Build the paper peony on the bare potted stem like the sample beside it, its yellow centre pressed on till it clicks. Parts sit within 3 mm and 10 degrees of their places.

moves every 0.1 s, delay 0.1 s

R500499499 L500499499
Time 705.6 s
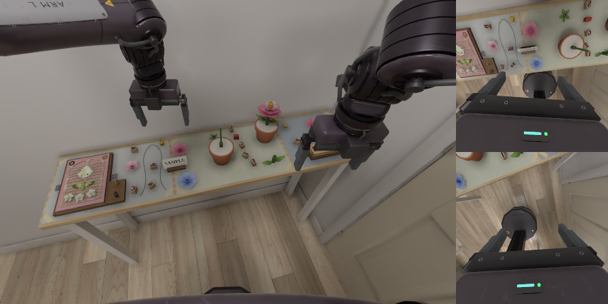C553 R555597312500600500600500501110e605502261 L458609359500600500600500501110e420521297

hold
R502499499
R504499498500502500500 L499500498
R507499498500503501500
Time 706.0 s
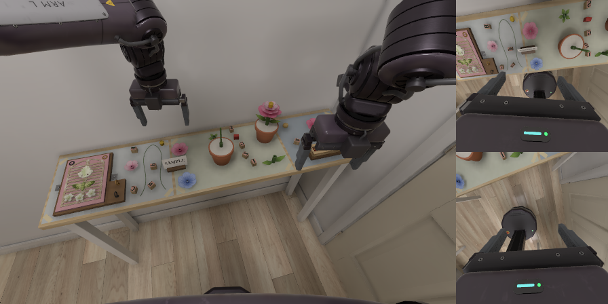C553 R555597312500600500600500500110e606502261 L458609359500600500600500501110e421521297

R511499498500503501500e505501493
R515498498501504501500e505500491
R516498496500506501500e508502489
R518499495500506502500e509505488
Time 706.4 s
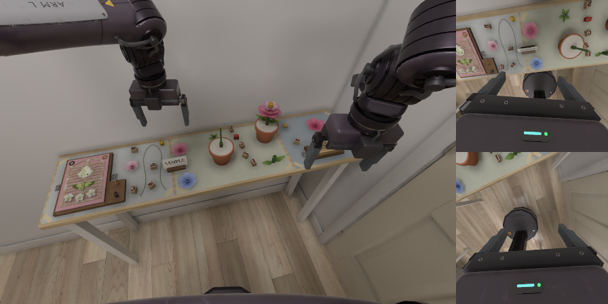C553 R561597312498600500600502494110e609503257 L458609359500600500600500501110e420521297

R519500495500506503500e511506486
R519500493500507504500e511507484
R519502491499508504500e513510484
R518504489498507505500e514513484
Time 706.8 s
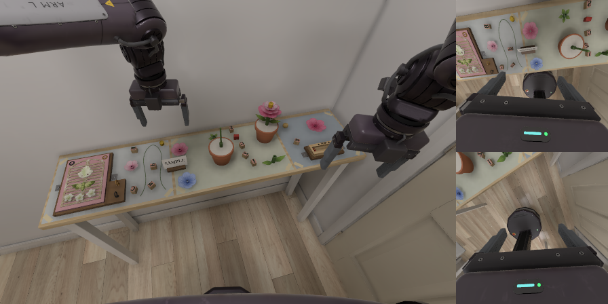C553 R569597310493600500598507484110e614505249 L458609359500600500600500501110e420521297

R515505488498507506500e514515483
R512507486498507508500e514518483
R507510484498506509500e514520483
R502512484497505510500
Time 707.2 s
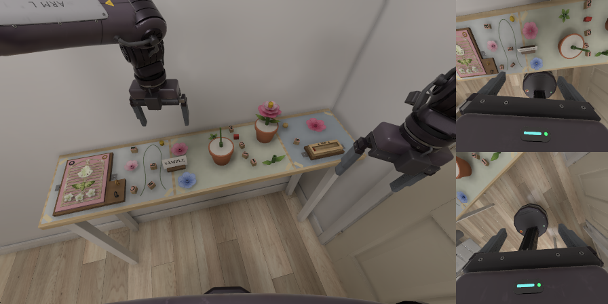C553 R575600304481598498595518473110e621513240 L458609359500600500600500501110e420521297

R497514483496503511500
R491515482496501512500
R484516481496500512500e512533494
R477515481496498513500e511537498
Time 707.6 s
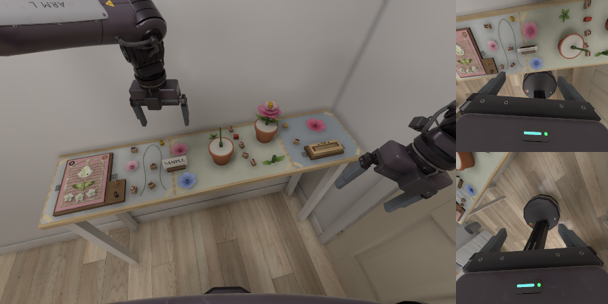C553 R573607298464593494589533468110e627525233 L458609359500600500600500501110e420521297

R472515481495496514500e509538503
R467514480495493514500e508540508
R462512479496491513500e504541513
R459509479496488513500
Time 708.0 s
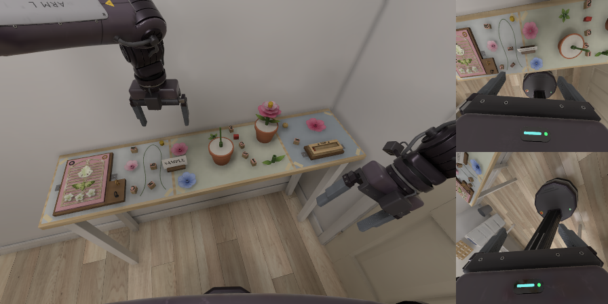C553 R560613290446583485583549472110e631541233 L458609359500600500600500501110e420521297

R458507478496486512500
R459504476496484511500e496534527
R461502477498482510500e493527532
R462500479501480508500e490522538
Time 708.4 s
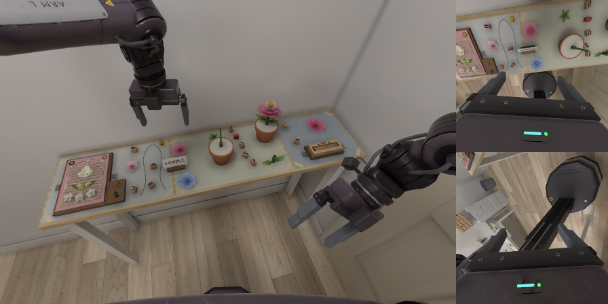C553 R542616281437571468577562487110e631556242 L458609359500600500600500501110e420521297

R467499484504481506500e489514537
R474498490508481504500e488507536
R479498496511481503500e486503537
R482498502513482502500e486494533
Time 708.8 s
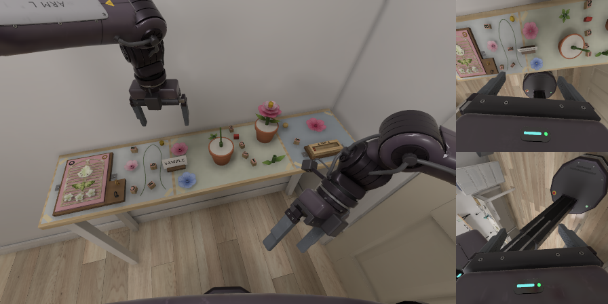C553 R529616276444569456572568516110e627562257 L458609359500600500600500501110e420521297

R485498506514483501500e485490532
R488497508515483500500e484486531
R491497510516483499500e484482528
R493498510515484498500e484479526
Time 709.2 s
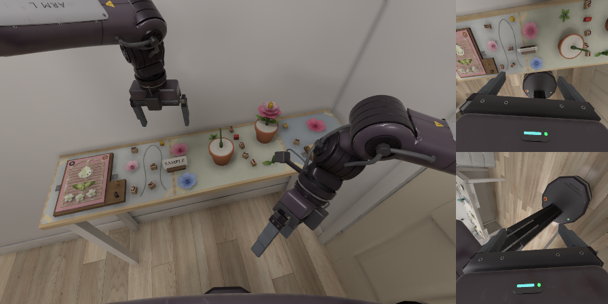C553 R523616279455579458562562548110e621559271 L458610359500600500600500501110e420521297

R496499510514485497500e484477522
R498499512514486496500e485475520
R500499513514486496500e484474516
R502498513513487495500e485472513
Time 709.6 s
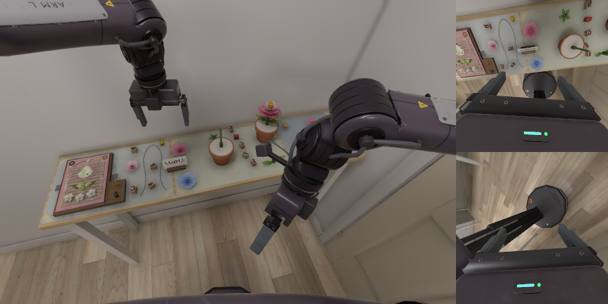C553 R522615285470590469549543576110e613545283 L458609359500600500600500501110e420521297

R504498513513488494500e485473511
R505498513512489494500e484475509
R506498514511490494500e486475506
R507497514510491494500e487476504
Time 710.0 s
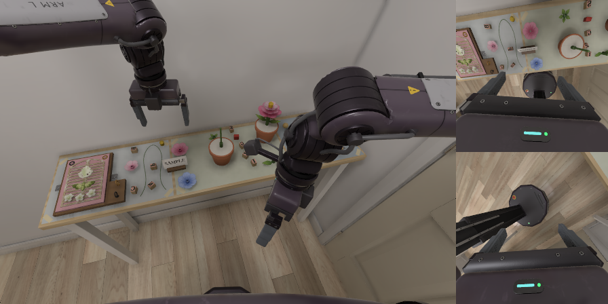C553 R524615291481596480539526588110e608536286 L458609359500600500600500501110e420521297

R508496513509492494500e487478502
R508496512508493494500e488479501
R507496511507494494500e489483502
R507496510507495495500e491484500
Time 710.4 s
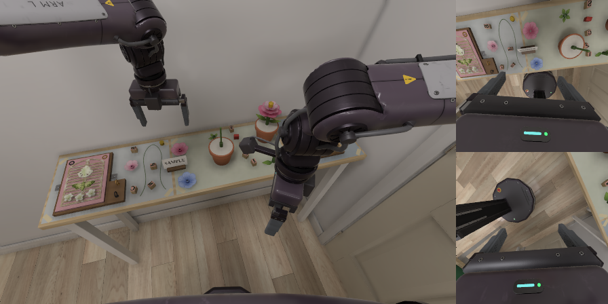C553 R528613298493599492529509595110e602524287 L458609359500600500600500501110e420521297

R506497508506496496500e492486499
R505497506504497497500e493489499
R504497505503498497500e495492500
R503497503502498498500e496495500
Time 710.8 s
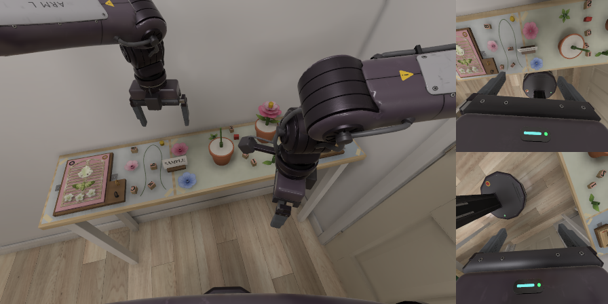C553 R530612301498600498525502597110e600520286 L458609359500600500600500501110e420521297

R502498501
R501499500501500500500
hold
hold
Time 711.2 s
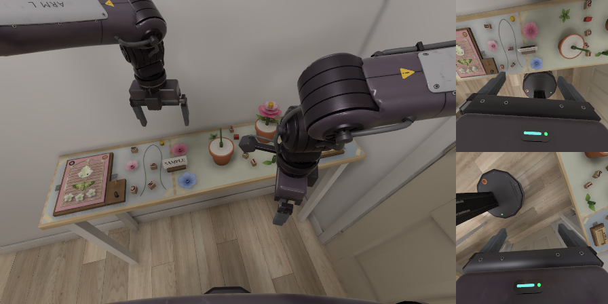C553 R531611302500600500524500597110e600518285 L458609359500600500600500501110e420521297

hold
hold
R499499498
R499499497
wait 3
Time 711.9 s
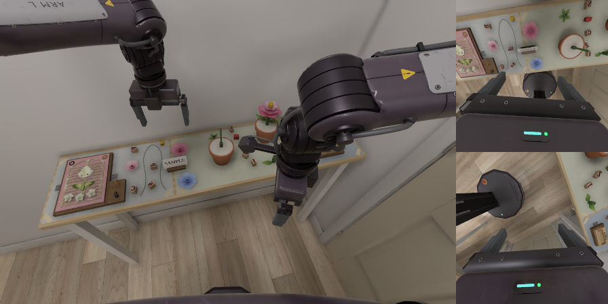C553 R531611301500600500524500597110e600518285 L458609359500600500600500501110e420521297

B502498502
B509490507
B518480515
B527470523
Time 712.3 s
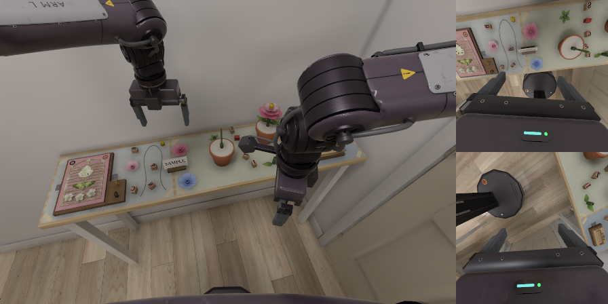C553 R531611302500600500524500597110e600519286 L459609360500600500600500501110e421521298

B534463528
B539458532
B541456534
B540457534
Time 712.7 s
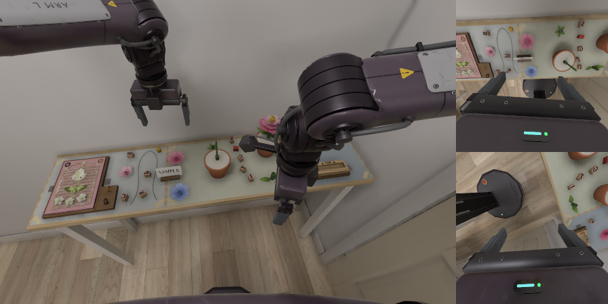C553 R531612302499600500524500597110e598519282 L458610360499600499600501501110e419521296

B537460531
B532465527
B525473522
B517482515
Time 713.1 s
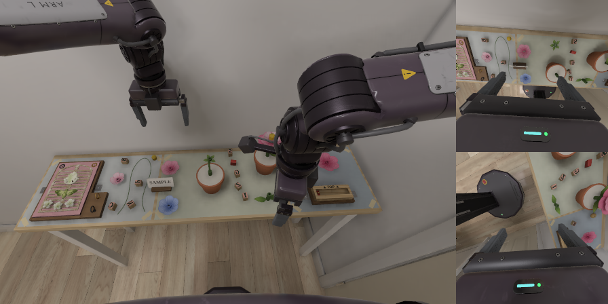C553 R531611301499600500524500597110e598518282 L458609359499600499600501501110e418521295

B508492506
hold
hold
hold
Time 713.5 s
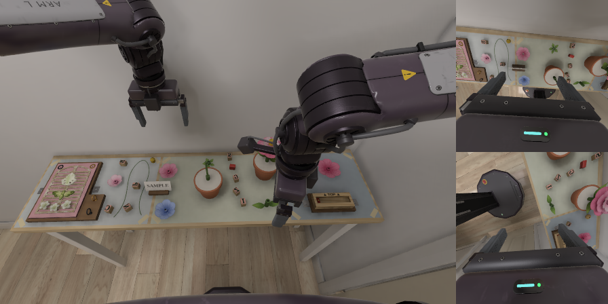C553 R530611301500600500524500597110e599518285 L458609358500600500600500501110e419520296

hold
hold
hold
hold
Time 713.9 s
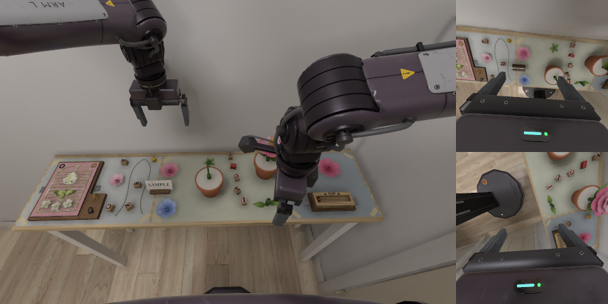C553 R531611302500600500524500597110e599518285 L458609359500600500600500501110e420521297

hold
R499499498 L499499497
R500503499e499505501 L500503498e504506502
R500511499e499512501 L500511499e504513502
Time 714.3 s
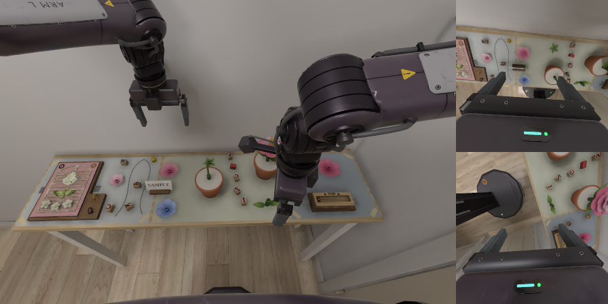C553 R531611302500600500524500597110e600518286 L458609359500600500600500501110e420521297

R500519499e499520502 L500519500e504521502
R500524499e499523502 L500524499e503525503
R500524499e499524502 L500525498e502525503
R500521499e499522502 L500521498e502523502
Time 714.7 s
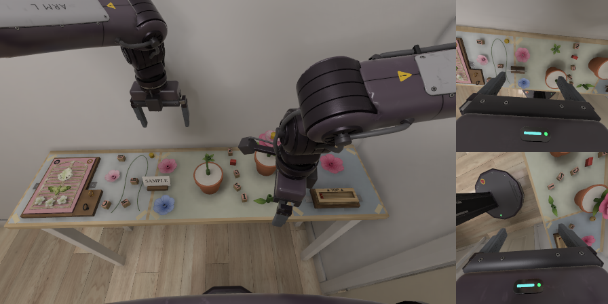C553 R531613302500600500524500597110e599518286 L458611359500600499600500501110e420520297

R500515499e500518499 L500514498e503519501
R500506498e500510499 L499506499e504511501
R500500498
hold
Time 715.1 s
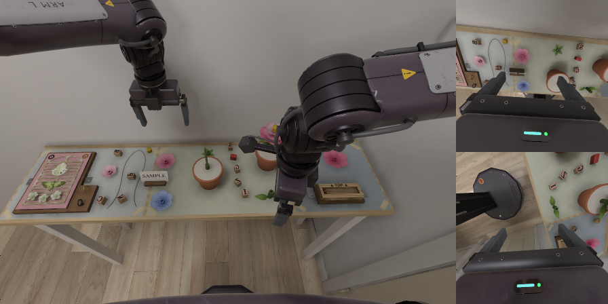C553 R531611301500600500524500597110e600518285 L458609359500600500600500501110e420521297

hold
hold
R500504503 L495498495
R502508508 L489496489
R503516515 L478493481
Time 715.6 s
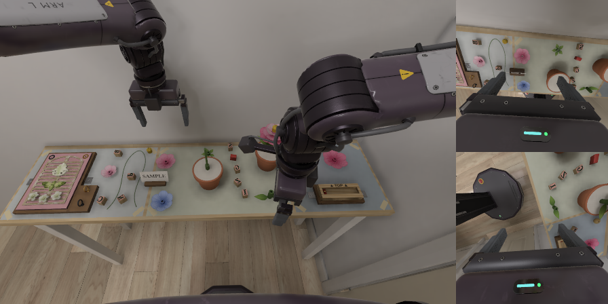C553 R531612302500600500524500597110e599519286 L457609359500600500600500501110e419521296

R504524522500499500500 L468491474
R505531527 L463492470
R506534529 L462493470e466497473
R506535528501499500500 L468494473e473498475
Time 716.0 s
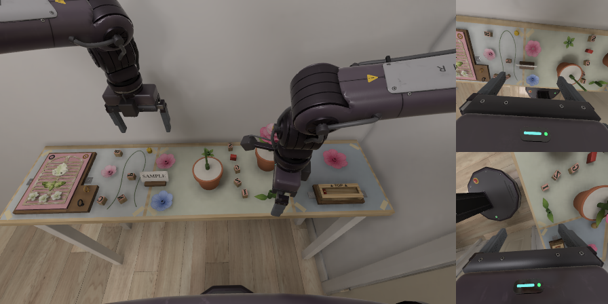C553 R533622312500600499523501597110e598525290 L445606349500600500600500501110e405519288

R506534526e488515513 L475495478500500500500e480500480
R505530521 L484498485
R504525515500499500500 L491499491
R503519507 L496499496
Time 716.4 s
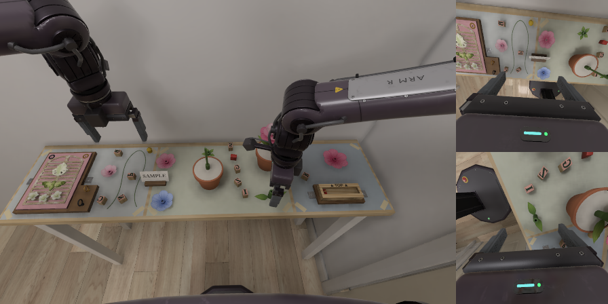C553 R536637323500600500522500598110e595531295 L433604340500600500600500501110e395518278

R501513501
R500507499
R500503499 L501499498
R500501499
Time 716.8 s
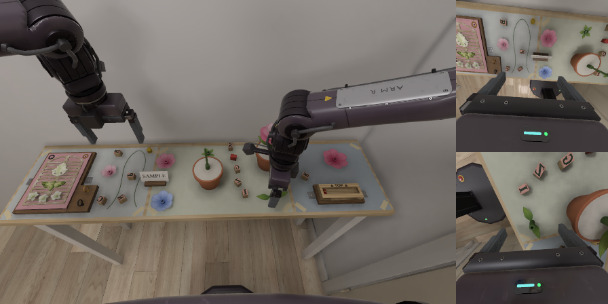C553 R536644325500600499521501598110e593535297 L432604339500600500600500501110e394519277

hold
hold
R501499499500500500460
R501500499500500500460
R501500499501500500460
